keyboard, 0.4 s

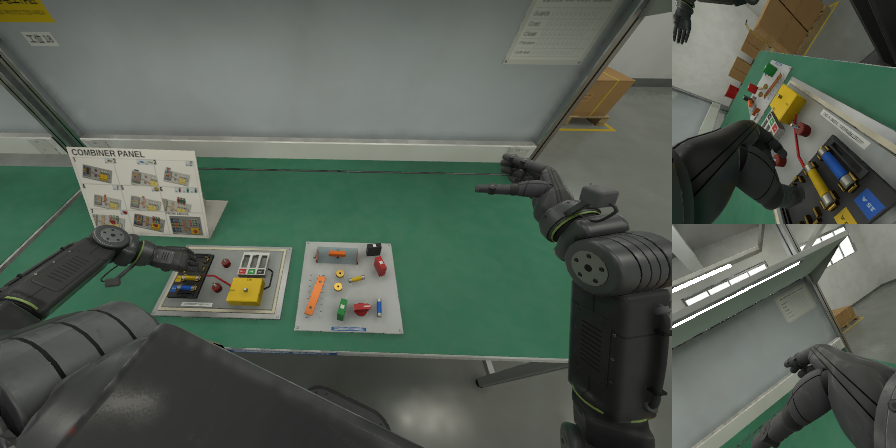R 280 267 336, -65 26 71, 72 -9 69, 81, tips 13 -10 103, 18 89 104, 3 90 105, -11 90 102, -24 88 86. L -423 621 338, 0 97 26, -100 -1 4, 26, tips 12 -12 104, 13 -65 105, 5 -36 62, -8 -34 56, -18 -33 50. Base. Camera 1549, 0 77 64, 100 0 0

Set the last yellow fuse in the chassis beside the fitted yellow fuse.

L> d88 r11 w1 i4 q4 j3 z15 thumb 0 5 0 index 0 -5 0
